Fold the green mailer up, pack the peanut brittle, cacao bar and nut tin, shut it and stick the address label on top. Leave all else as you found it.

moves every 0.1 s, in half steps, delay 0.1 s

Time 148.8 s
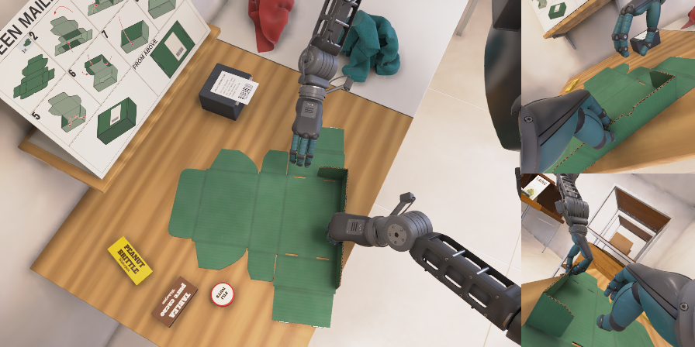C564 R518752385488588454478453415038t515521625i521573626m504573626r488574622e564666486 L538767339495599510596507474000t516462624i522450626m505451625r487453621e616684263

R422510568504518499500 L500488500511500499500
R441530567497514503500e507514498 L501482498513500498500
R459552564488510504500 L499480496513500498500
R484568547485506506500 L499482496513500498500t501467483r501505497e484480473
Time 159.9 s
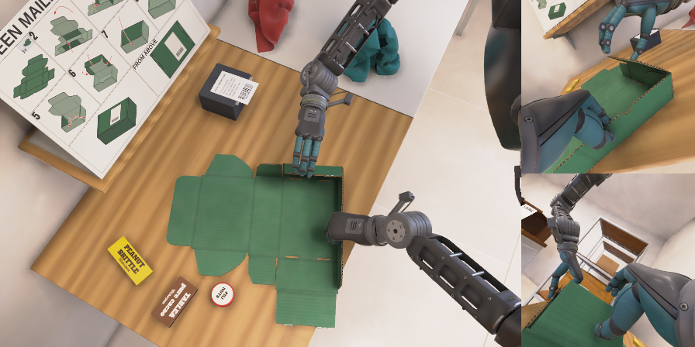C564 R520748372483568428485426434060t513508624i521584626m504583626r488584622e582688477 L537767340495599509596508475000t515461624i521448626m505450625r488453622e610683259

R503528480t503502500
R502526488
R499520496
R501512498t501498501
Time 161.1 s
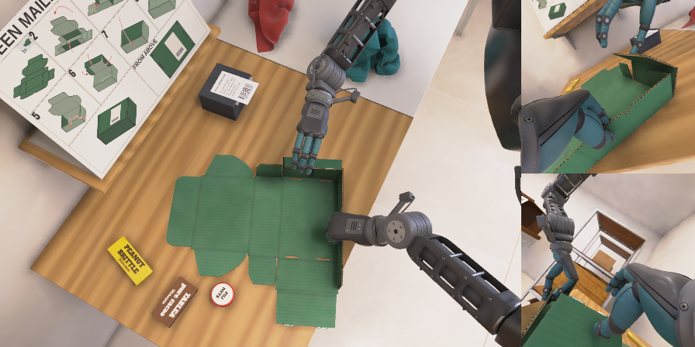C564 R520744374479571432479429433060t515509625i521584626m504583626r488584622e585685484 L538767340495599509596508475000t515461623i521448626m505450625r488453622e610683259

R496456511522526493500t500502500
R496460511520526492500
R497474508513516494500
hold
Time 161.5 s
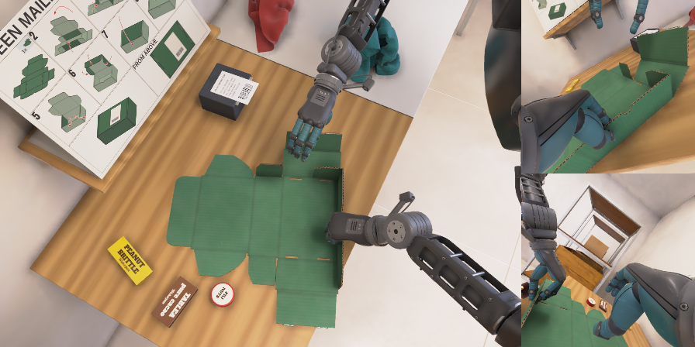C564 R519732379472582450460442429060t516509625i521584626m504583626r488584622e583675493 L537767340494599509596508475000t515461623i521448626m505450625r488453622e610683259

R500500500500500500500
hold
hold
hold
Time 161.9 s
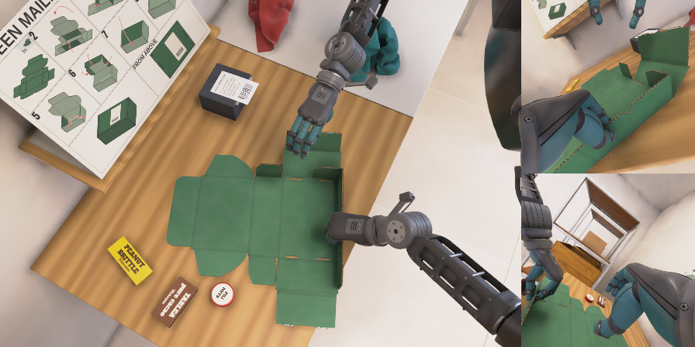C564 R519731379472583452458444428059t516510625i521584626m504583626r488584622e582674494 L538767340495599509596508475000t515461623i521448626m505450625r488453622e610683259

Lt501472486m500502499r500504498
Lt499481492i499514494m500505496r501505497
Lt498503502i500487503m501512482r502511488
Lt499529503i499462502m501513464r504515468
Lt497548499i494450499m502506455r502509453
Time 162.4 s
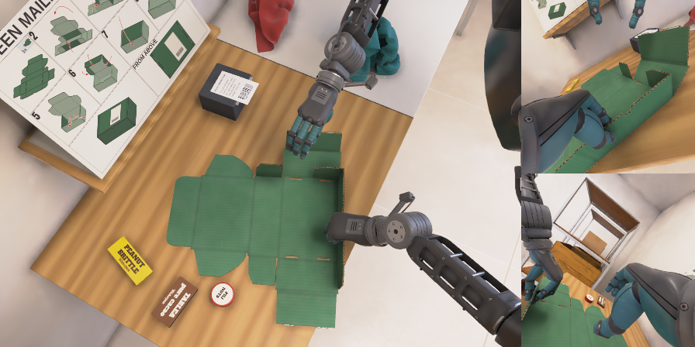C564 R519731379472583452458444428059t516510625i521584626m504583626r488584622e582674494 L538768339495600509596507474001t515466625i522445627m505454617r489457616e610683259

Lt499540497i497462497m501500468r500498458
Lt501526496i495480496r499493476
Lt502510498i498490497m500499496
Lm500498496r500499497
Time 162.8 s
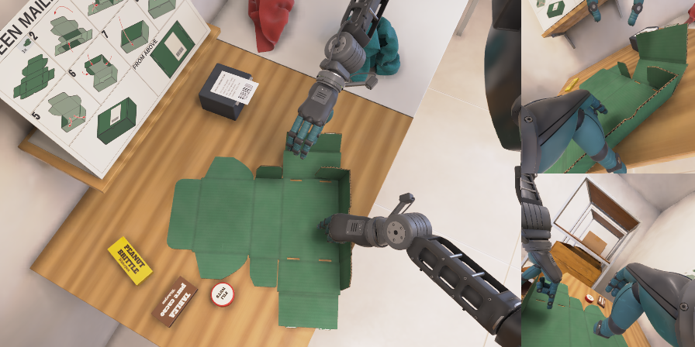C564 R519731379472583452458444428059t516510625i521584626m504583626r488584622e582674494 L538768339495600508596507474066t514510624i517399626m506458578r490461568e610684260

Li499496499
Rt499504500i500495500m500495500r500494500 L500496500t500490501i499506501
Rt499510500i500489500r500490500 L500470500t500489501i499512501
R501500498500502500500t500510500m500495500r500495500 L499442497t500487501i500512501e500478477
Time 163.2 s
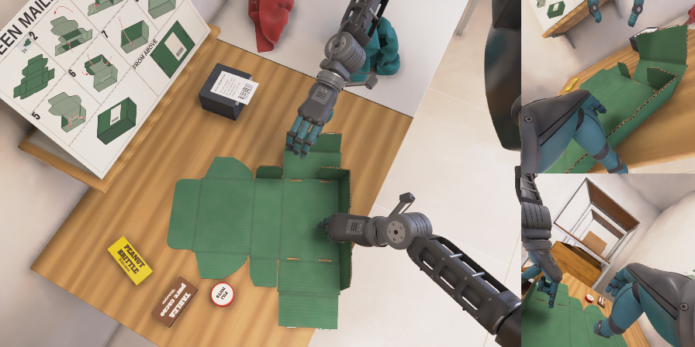C564 R519731379472583452458444428058t515510625i521583626m504583626r488583622e582674494 L538768339495600509596507474068t515510624i515397625m506456574r490460566e610683259

R512504489506514496500t500504500i500495500m500494500r500495500 L501434485502506507500t500490496i500507499e506462464
R525508481510526489500i500498500m500498500r500497500 L505444472505512516500t500489490i500508490
R534510476511530487500t500507498i500495499m500497499 L507464462509516522500t500487483i500510485
R531508477513530487500t500503500i500499500m500498500 L503482459511518525500t501490487i501510485
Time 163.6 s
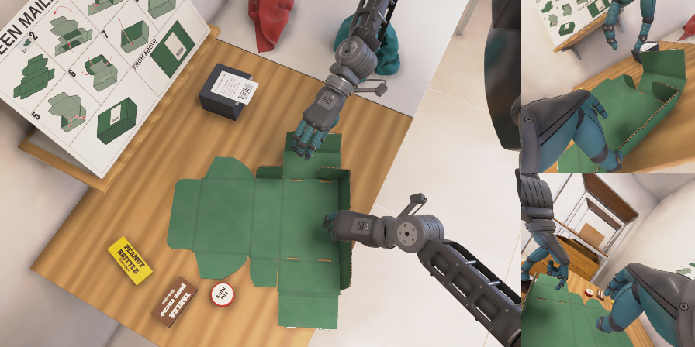C564 R522733377471587459446450432042t515518625i521573626m504576626r488574622e583676492 L538754336488599512594515469041t516491619i515414621m506456574r490460566e611676252

R531508479513530487500t500507499i500497499m500497499 L503492459512518527500t500494500i501506498m500500499r500500499
R531508479513530487500t500498500i500503500m500498500 L505496460512520527500t500499497i501503495m500501500r500499500
R530508481513530487500i500502500 L509500461509518524500t499495498i500505499m500500499r500500499
R527510482512528489500 L507502460507516523500t500487493i501512494m500500497r500500497e639524636
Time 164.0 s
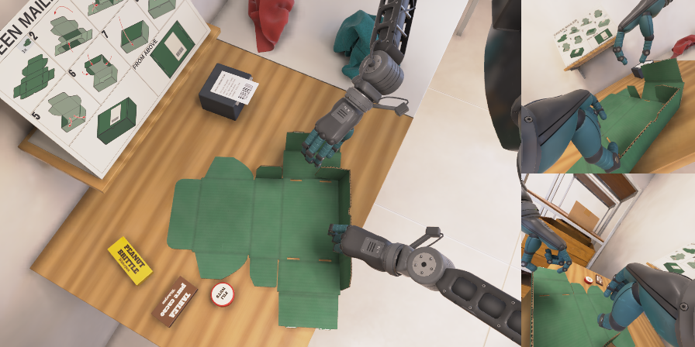C564 R529735373473593474428462442035t515523624i521571625m504573625r488573622e585683487 L538752327472593523584535458029t516484611i516423611m506457574r490460566e623667252

R527512484510528489500 L509502461507518523500t500501498i500498499m500500501r500500501e614534655
R527516482509530486500 L510500459511518525500t501497498i501503497m500500499r500500499
R525520481507532486500 L507498456511520525500t500508500i499493499m500500502r500500502
R525526481506532487500 L502498456510520527500m500500501e496526530
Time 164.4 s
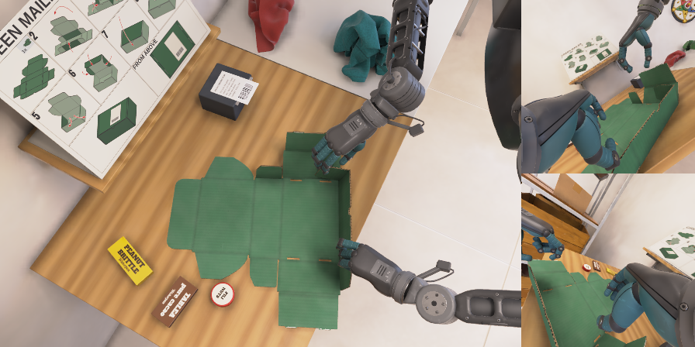C564 R534737370477596485415472455038t515520624i521573625m504573625r488573622e588691477 L539752320462587531572549452023t516479607i517426608m506457573r490460565e646673279

R526532486505532487500 L502498469507514522500e489518509
R525538488501532485500 L501498485505506510500e495508502
R525544489499532485500
R524550491499532485500e526524456
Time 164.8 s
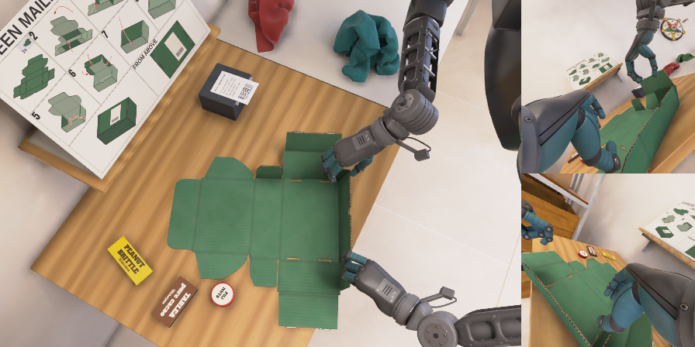C564 R540744367485599492404483476038t515520624i521573625m504573625r488573622e593699466 L540752313453579540559561448029t516484607i516423607m506457574r490460566e646676283

R520554492498526487500e519516464
R513560494499518491500
R507560498499510496500
R503558499
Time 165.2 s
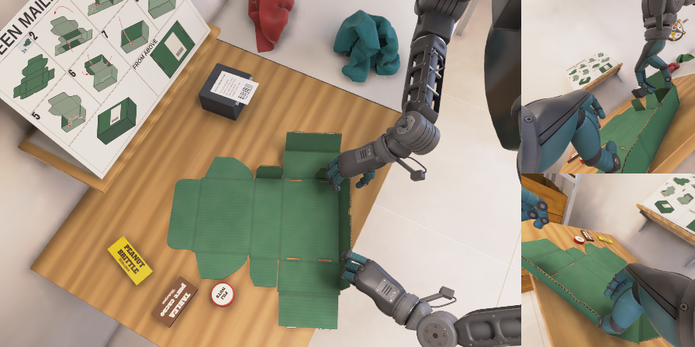C564 R544758365493600493400493496038t515520624i521573625m504573625r488573622e598703458 L539752313454579540559561448029t516484607i516423607m506457574r490460566e646676283

R500542500
R500518500
hold
hold
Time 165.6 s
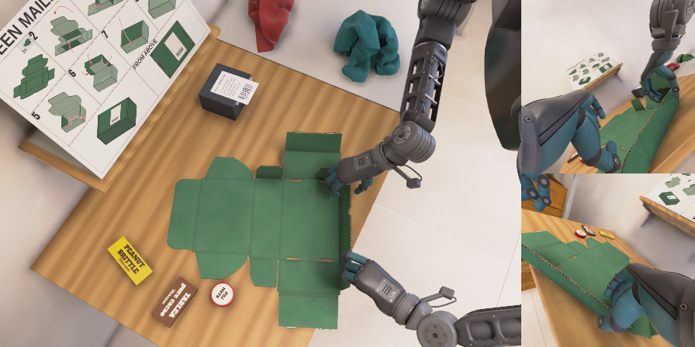C564 R545765365494600493400493497038t515520624i521573625m504573625r488573622e599703456 L539752313454579540560561448029t516484607i516423607m506457574r490460566e646676283

R500502500i500499500m500499500r500498500 L500504500
R501512496500498500500t500504500i500495500m500496500r500494500 L502518501
R504522493 L504534501501498503500
R504516495500498500500t500504500i500495500m500496500r500494500 L504544501503498503500
Rt500503500i500495500m500496500r500494500 L504546501503498503500
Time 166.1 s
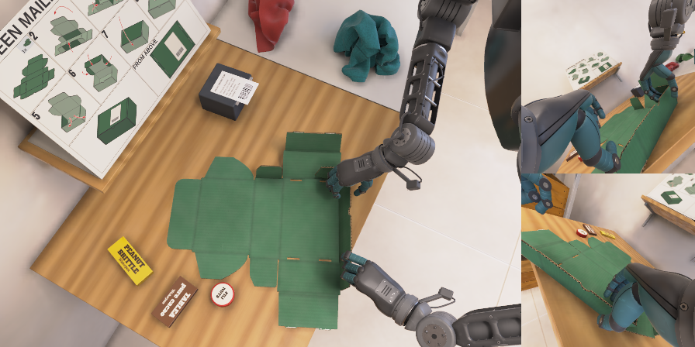C564 R545767364494600493400493496032t515523624i521569625m504570625r488569622e600704455 L540755313453578540559562449029t516484607i516423607m506457574r490460566e645679285

Rt500503500i500495500m500496500r500494500 L502544501
Rt500503500i500495500m500496500r500494500 L502542501501498503500e482522511
Rt500503500i500495500m500495500r500494500 L502526501e488512504
Rt500504500i500495500m500496500r500494500
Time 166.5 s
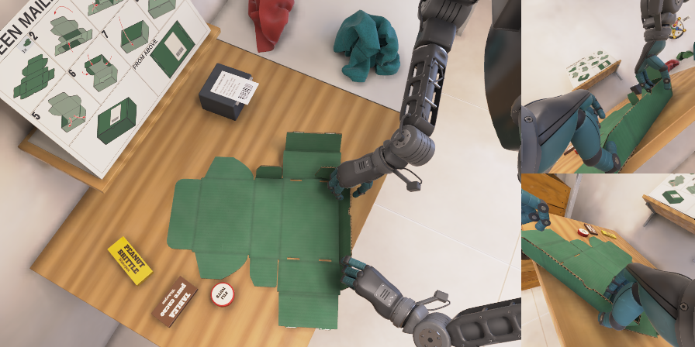C564 R545768364494600493400493495023t515526624i521564625m504565625r488562622e600704455 L540765314451577541559564451029t516484607i516423607m506457574r490460566e641684289

Rt500504500i500495500m500495500r500494500
Rt500499500i500495500m500495500r500494500
Ri500495500m500495500r500494500
Ri500494500m500495500
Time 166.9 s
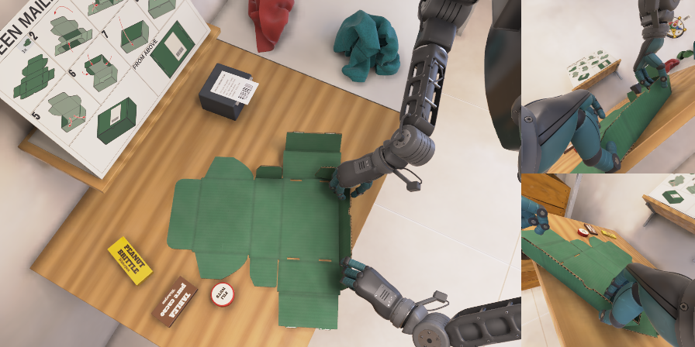C564 R545768364494600493400493495014t515530624i521558626m504560625r487555622e600704455 L540766314450576541559565451029t516484607i516423607m506457574r490460566e641685290

Ri500494500m500495500
Ri500499499m500495500 L502502501
R496502501t500502500i500499499m500498500r500499500
R489504501t501510498i500494498m500499499r500497500 L500500500
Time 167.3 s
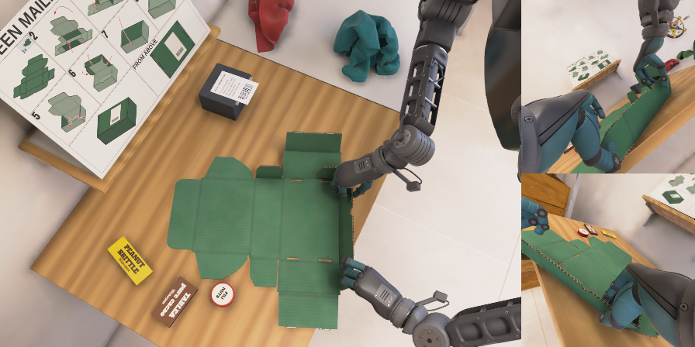C564 R545768364494600493400493495011t515527624i521552626m504553625r488551622e600704455 L541766314451576541559564451029t516484607i516423607m506457574r490460566e641685290

R485502499t502522494i499487496m500496498r500500499e485498499
R487502500t503531488i498481492m500493496
R489504501t503528488i498482491m500493496r500498500
R496508501t503528488i497479490m501494497
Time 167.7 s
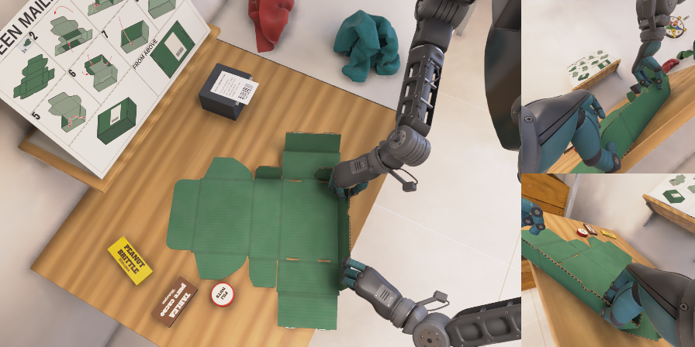C564 R543768364494600493400493495000t516535623i521549625m504551624r488549621e597703455 L541766314450576541559564451029t516484607i516423607m506457574r490460566e641685290

R497508501i497478489
Rm501494498
hold
hold
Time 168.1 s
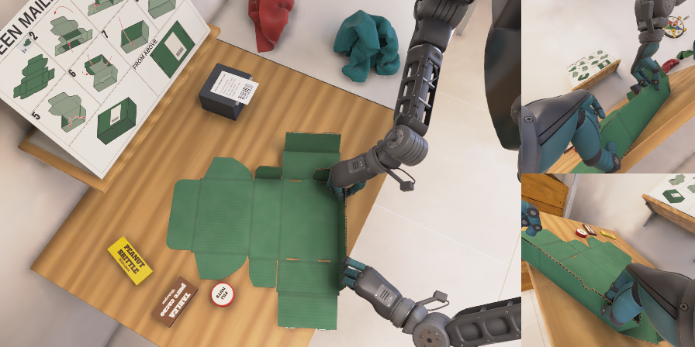C564 R542768364493599492400493495000t516536623i521549625m505548623r487547622e597703454 L541766314451576541559564451029t516484607i516423607m506457574r490460566e641685290

hold
hold
L501500498
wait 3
L485500499500502500500
L470500500500504500500
L466500501500506500500
L470500500500506500500
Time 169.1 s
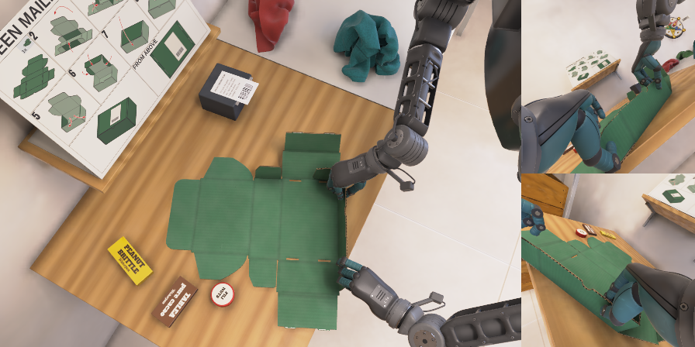C564 R542768364493599492400493496000t516536623i521549625m505548624r487547622e597703454 L538766314451576542558565450029t516484607i516423607m506457574r490460566e638686288

L470500500500514500500
L466500505500524500500
L462500512500532500500
L464500519500536500500e430514446
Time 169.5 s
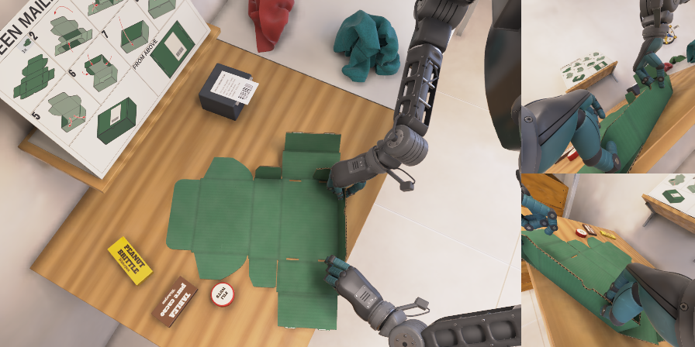C564 R542768364493599492400493495000t516536623i521549625m505548624r487547622e597703454 L532766315455576546554565446029t516484607i516423607m506457574r490460566e631689283

L468498527500538500500
L473498531500538500500
L479500537500538500500
L486500542500536500500
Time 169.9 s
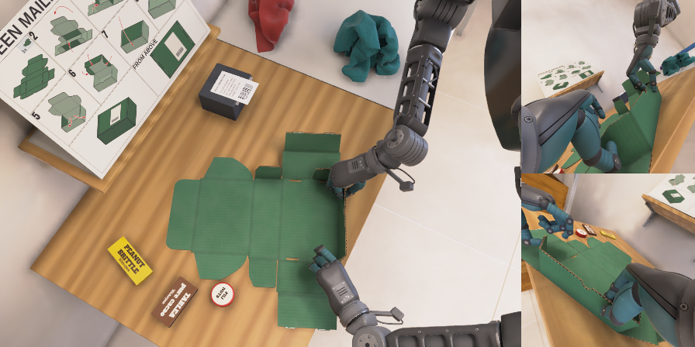C564 R542768364493599492400493496000t516537623i521549625m505548624r487547622e597703455 L525766320468576556537565433029t516484607i516423607m506457574r490460566e615692274

L496500543500536500500
L502500543501538498500
L510500539501534498500
L515500537500530500500
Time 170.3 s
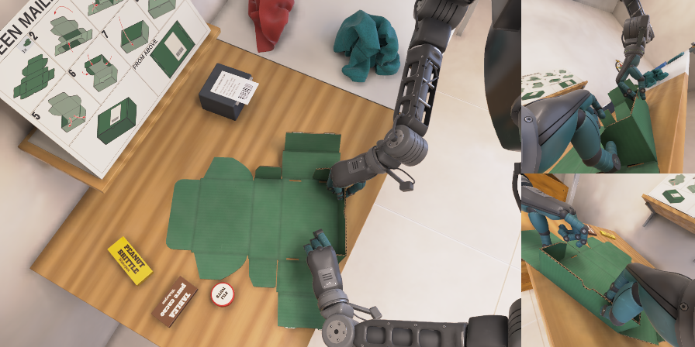C564 R542768364493599492400493496000t516537623i521549625m505548624r487547622e597703454 L524766330487576563515565425029t515484607i516423607m506457574r490460566e602695272

L523500533500524500500e474500495
L524500529500520500500
L526500524500516500500
L526500522500510500500t501500500
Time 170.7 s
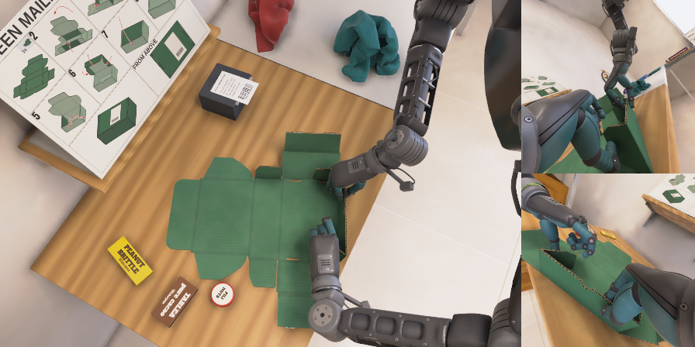C564 R542768364493599492400493495000t516536623i521549625m505548624r487547622e597703454 L529766337499577564501564423029t515484607i516423607m506457574r490460566e597695271

L528500516
L528500512500502500500
L519500506t501500500
L511500504
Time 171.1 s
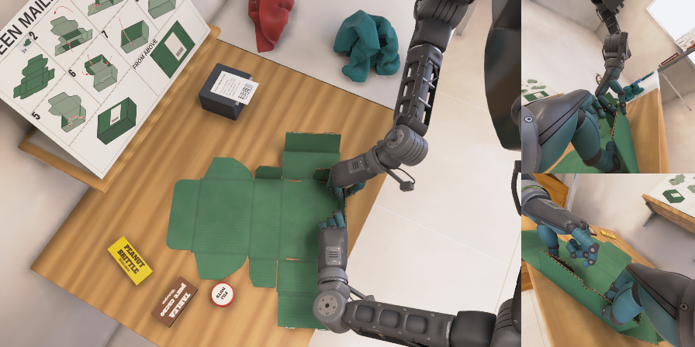C564 R542768364493599492400493495000t516536623i521549625m505548624r487547622e597703454 L534766341502577564497564423029t516484607i516423607m506457574r490460566e599695271

hold
Lt501500500
hold
L501498498
L489486496501502498500t502500500
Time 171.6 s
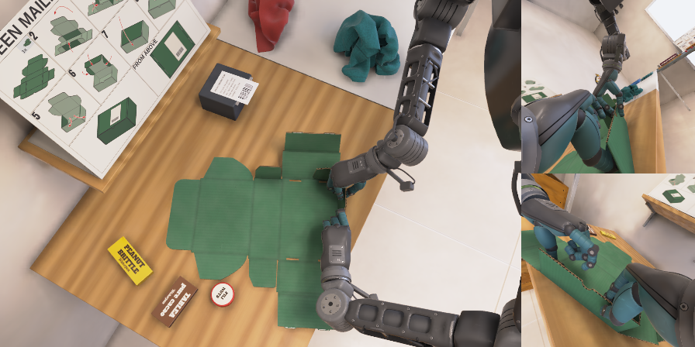C564 R542768364493599492400493495000t516536623i521549625m505548624r487547622e597703454 L536766341502577564497564423029t515484607i516423607m506457574r490460566e600695271

L477472492498504499500
L466460488492504499500
L463456485485504501500
L462454483478502501500
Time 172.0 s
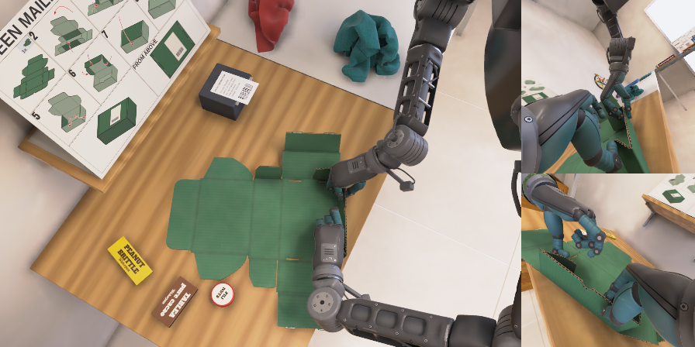C564 R542768364493599492400493495000t516536623i521549625m505548624r487547622e597703454 L531760339504579561495561421029t517484607i516423607m506457574r490460566e597693268

L463458483476500502500t499500500
L477474488485500501500
hold
hold
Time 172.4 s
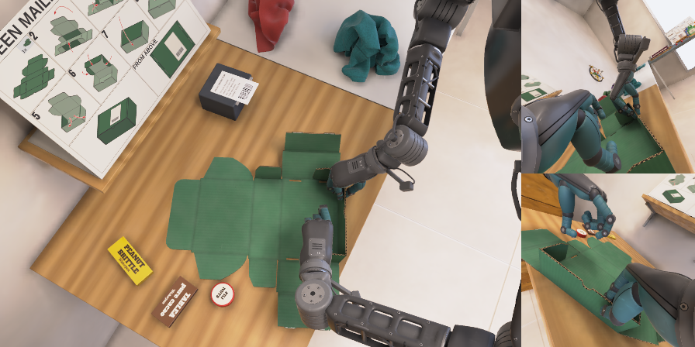C564 R542768364493599492400493495000t516536623i521549625m505548624r487547622e597703454 L524753336503587550494550414029t516484607i516423607m506457574r490460566e593689262

L502500501500500500500
hold
hold
L462502476498492499500
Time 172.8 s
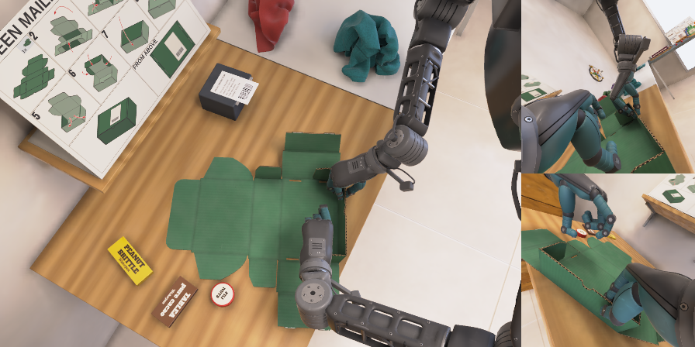C564 R542768364493599492400493495000t516536623i521549625m505548624r487547622e597703454 L524753337503587550494550414029t516484607i516423607m506457574r490460566e593689261

L423506455496484501500e462502500
R502504501498500499500 L403506444494482500500
R504500501496500501500 L405506444494482500500
R504494501492500499500 L406508447494480500500
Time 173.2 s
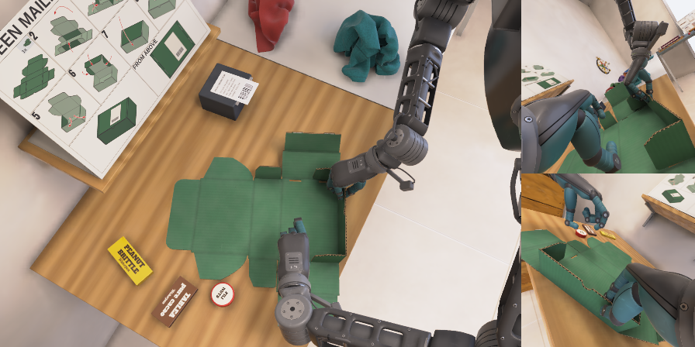C564 R542768364493599491400493496000t516536623i521549625m505548624r487547622e597703455 L508754328499588547503547412029t516484607i516423607m506457574r490460566e586689262

R501488503489498501500 L411512446494480500500
R499482502487498500500t502527488i497478488m500494496r501495497 L428532446492484499500
R501480503487500500500 L449554447492490499500
R502482501485500499500 L474570459
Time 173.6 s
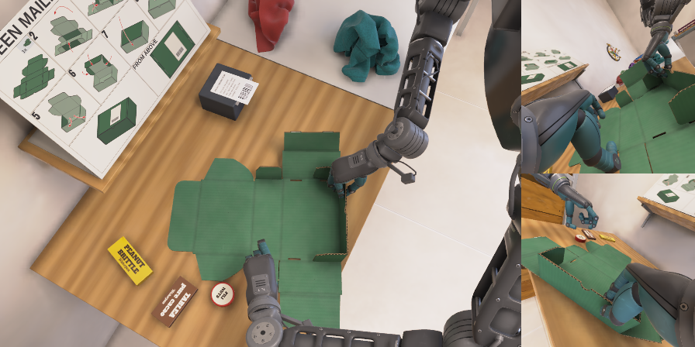C564 R542765364493598484400492496000t516536623i521549625m505548623r487546621e598703458 L491759316493590543514543411029t516484607i516423607m506457574r490460566e576690266

R501486503487500500500 L491574478499498502500
R499490502491500501500 L498570493504498501500
R500494500i497478488m499495497r501498499 L503560499506500502500
R500496500 L500534500
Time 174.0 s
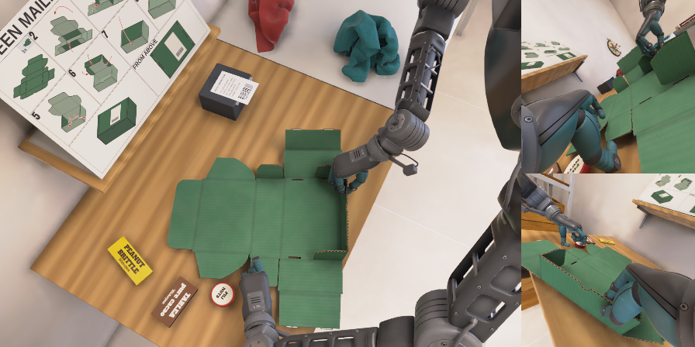C564 R542762364492597477400491496000t516536623i521549625m505548623r487546621e600702462 L488773312492590544516544412029t516484607i516423607m506457574r490460566e567693274

R500498500498500499500 L500512500
R500500500
Rm501496498
L499500502
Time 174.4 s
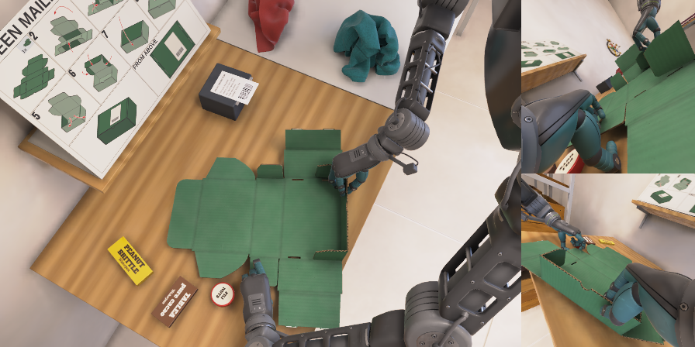C564 R542762364492597476400491496000t516536623i521549625m504548623r488546621e600702462 L488777312492589545515546412029t516484607i516423607m506457574r490460566e563694278

L501500511
L501500522
L502502526503500499500
L502502526
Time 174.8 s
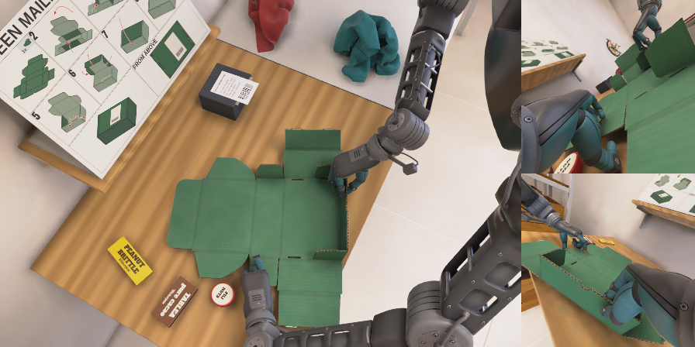C564 R542762364492597476400491497000t516536623i522549625m504548623r488546621e600702462 L489777315492589545515545412029t516484607i516423607m506457574r490460566e564695278

L500500525502500501500
L502502524502500501500
R501508498504500499500 L501500515506500502500
R501516498511500499500 L500498506508500503500
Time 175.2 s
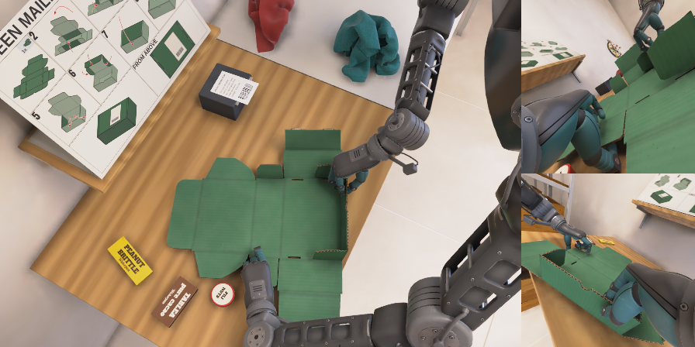C564 R542762364492597476400491497000t516536623i522549625m504548623r488546621e600702462 L489777320492588546515547413029t516484607i516423607m506457574r490460566e565696280

R499520496515500501500 L500494500512500502500
R499522497515500501500e487504477 L500490500518500504500
R498516499511500499500 L500486500521500505500
R498510499509500499500i497477488m500495497r500499499 L501484503524500504500
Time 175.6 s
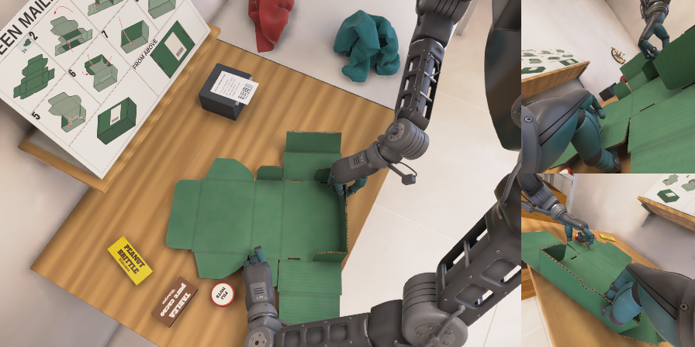C564 R542766364493599486400492496000t516536623i522549625m504548623r488546621e599703458 L489776321490583555514556418029t516484607i516423607m506457574r490460566e563696282

R502508501507500498500 L502484501526500505500
R502510501506500500500 L502484501526500505500t499499500
R500510500506500500500 L500480506520500503500
R500510500 L499476510514500503500
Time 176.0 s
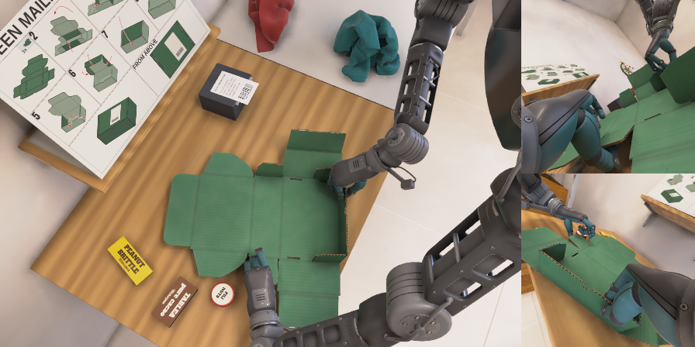C564 R542768364493599490400493496000t516536623i521549625m503548623r488547621e598703456 L489772321488572568512569429030t516484607i516423607m506457574r490460566e557695286

R502508501503500499500 L502478513508500503500
L502480520t501500499
Rt502527488i497476487r500500501 L502482526494500498500e544510481
R499508502 L500486532489500496500e548508478
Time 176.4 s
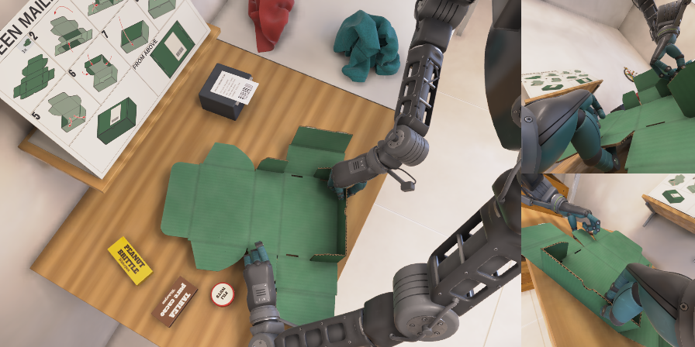C564 R542768364493599492400493495000t516536623i521549625m503548623r488546621e597703455 L489767325487568573511574433029t515484607i516423607m506457574r490460566e560697286

Rm501496498r501497499 L502490537480500495500
L502494543476500496500
L503500546476500496500t501500500
L503508546477498494500
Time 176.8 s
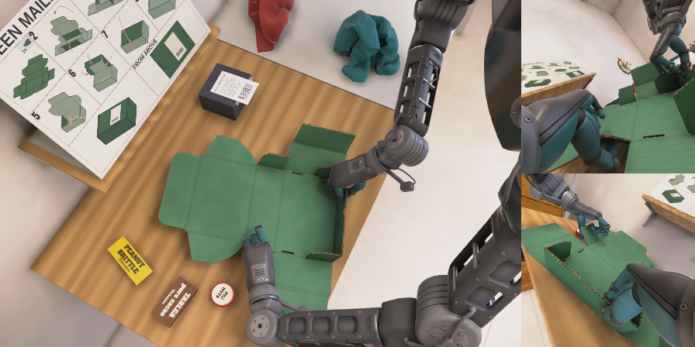C564 R542768364493599492400493496000t516536623i521549625m504547623r488544620e597704455 L490765332489578561513562423029t515484607i516423607m506457574r490460566e570698281

L505516548477498494500
L507524547474500495500
Rt501528487m500499499 L509528543474500495500t505498499
L509532535475500493500t507498499
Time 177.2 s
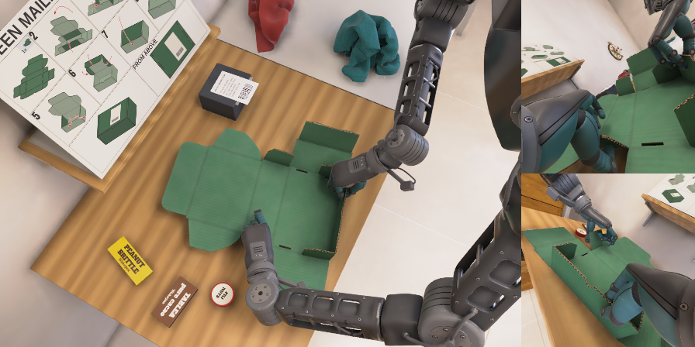C564 R542768365493599492400493496000t517535623i521548625m504545622r489543620e597703455 L489769340491589545514546412031t511486607i516423607m506457574r490459566e571698280

R499508497500498500500 L511534529477498492500t509497499
R499508497t503530486i498481491m501498499 L511534525479498493500t510497498r500502500
L512532521485498495500t511496498
L511528517491498495500t512496498
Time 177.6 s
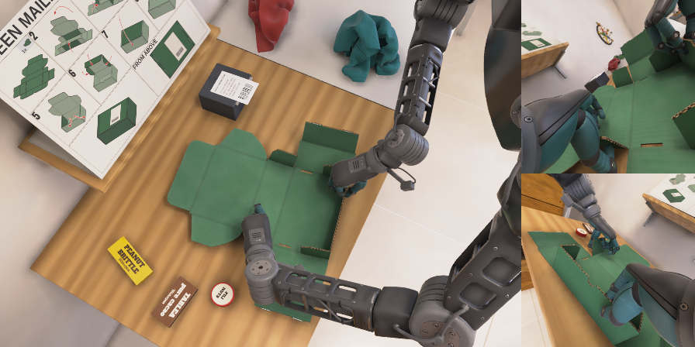C564 R542768365494600493400494495000t517535623i520548625m505545622r489543620e597703455 L489775344494596528515529406031t511486608i516423607m506457574r490459566e569698281

L514524513495498496500t511496498
L518522515t511496498
Lr500502500
Lr500503500
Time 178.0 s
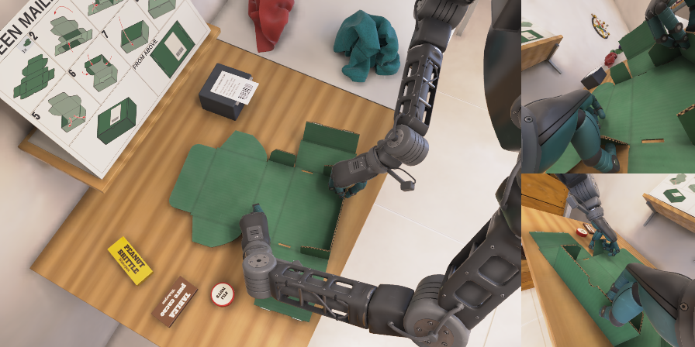C564 R542768364494600493400494495000t517534623i520548625m505544621r489543620e597703455 L488776343495597523515524404030t514484607i516423607m506457574r490459566e567697281

Lt510497497
hold
Lt511496497r501503499
hold
hold
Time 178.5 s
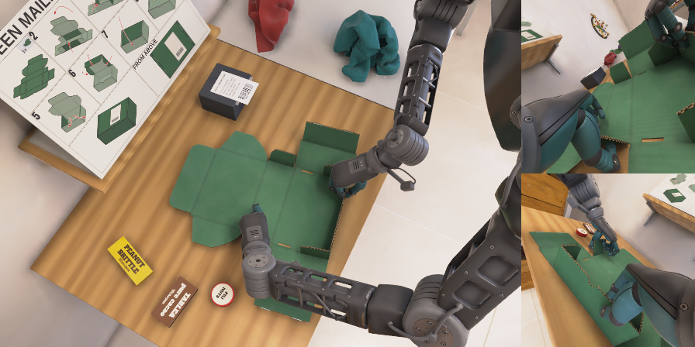C564 R542768364494600493400494495000t517534623i520548625m505544621r489543620e597703455 L488777343495597523515524404029t515484607i516423607m506457574r490459566e566697281

L524516517
L523502508t510497497r500503499
L522486497
L517472487503494497500
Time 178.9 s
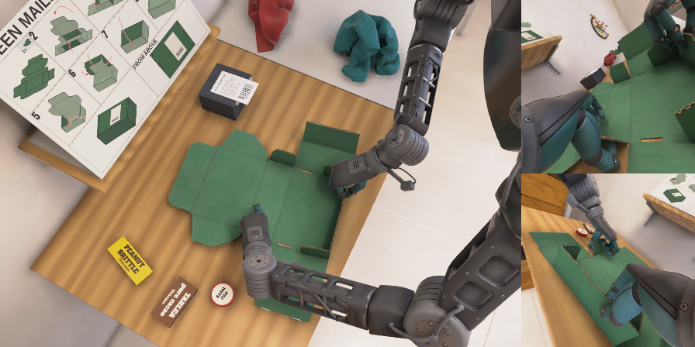C564 R542768364494600492400494495000t517534623i520548625m505544621r489543620e597703455 L489776343495597523514524404029t515484608i516423607m506457574r491460566e567697281

L509466480501496496500e512484464
L503472472498504495500r499502501
L500480464496512492500t507498497
L493490459495516490500t505499497
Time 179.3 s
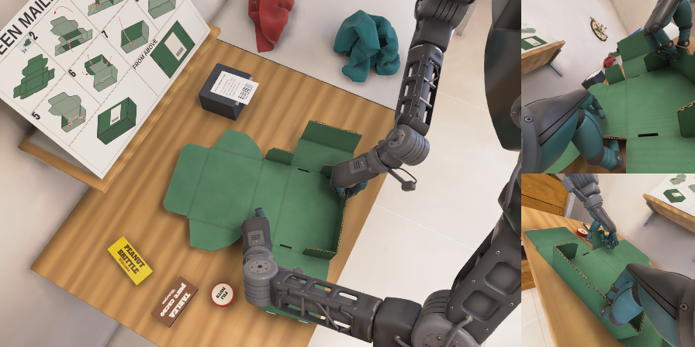C564 R543768364494600492400494495000t517534623i520547625m505544621r489543620e597704455 L490770338496597522513523403027t520482607i516423607m506457574r490461565e568694274

L489496458491520489500t501501498
L488500462491524484500t498502499r500500501
Ri499481490m500497498 L490502467490522480500t497504500r500499500
L493500483493512485500t496504500r500498500
